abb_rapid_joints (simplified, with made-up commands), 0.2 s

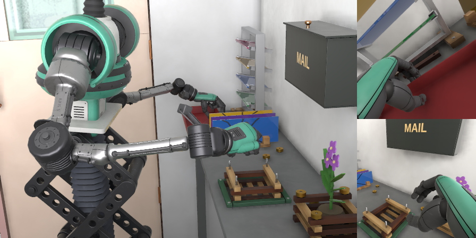R joints -5 52 14 101 117 -59 -34, 454 -297 212, 7 70 -71, 84 34 43, 32, tips 15 23 125, 24 71 126, 6 70 125, -10 40 66, -22 39 59. L joints -10 21 45 88 67 -45 -51, 394 582 30, 37 6 -93, -92 -14 -37, 28, tips 15 -25 125, 24 -68 125, 6 -68 125, -10 -40 66, -21 -39 60. Torso joints 273. Base. Camera 402 -1432 641, -8 95 -29, 100 8 -4
T_ROB_R: MoveAbsJ [-5.2,52.0,13.8,100.6,117.4,-58.6,-33.6], v10, fine, tool0;
T_ROB_R: g_MoveTo 32.4;
T_ROB_R: Set_thumb [14.7,23.2,124.6];
T_ROB_R: Set_index [23.9,70.9,125.9];
T_ROB_R: Set_middle [6.1,70.2,125.3];
T_ROB_R: Set_ring [-10.0,40.1,66.0];
T_ROB_R: Set_little [-21.6,39.0,59.4];
T_ROB_L: MoveAbsJ [-9.9,20.6,44.5,88.2,66.9,-45.3,-50.8], v10, fine, tool0;
T_ROB_L: g_MoveTo 27.8;
T_ROB_L: Set_thumb [14.8,-25.3,124.7];
T_ROB_L: Set_index [23.8,-68.0,125.1];
T_ROB_L: Set_middle [6.4,-68.1,125.2];
T_ROB_L: Set_ring [-9.7,-40.5,66.1];
T_ROB_L: Set_little [-21.5,-39.3,59.7];
Set_torso [273.4];
Set_base [0.0,0.0,0.0];

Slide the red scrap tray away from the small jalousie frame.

T_ROB_R: MoveAbsJ [-5.3,51.9,13.9,100.6,117.4,-58.6,-33.6], v10, fine, tool0;
T_ROB_R: g_MoveTo 32.6;
T_ROB_R: Set_thumb [14.8,23.2,124.6];
T_ROB_R: Set_index [23.9,71.1,125.9];
T_ROB_R: Set_middle [6.0,69.8,125.3];
T_ROB_R: Set_ring [-10.0,40.0,65.3];
T_ROB_R: Set_little [-21.3,38.9,59.5];
T_ROB_L: MoveAbsJ [-11.2,20.0,45.2,89.4,67.5,-45.5,-51.2], v40, fine, tool0;
T_ROB_L: g_MoveTo 27.2;
T_ROB_L: Set_thumb [14.7,-25.4,124.7];
T_ROB_L: Set_index [23.6,-67.9,125.6];
T_ROB_L: Set_middle [6.4,-68.5,125.7];
T_ROB_L: Set_ring [-9.8,-40.4,65.5];
T_ROB_L: Set_little [-21.3,-39.4,59.4];
Set_base [-0.1,-0.1,0.0];
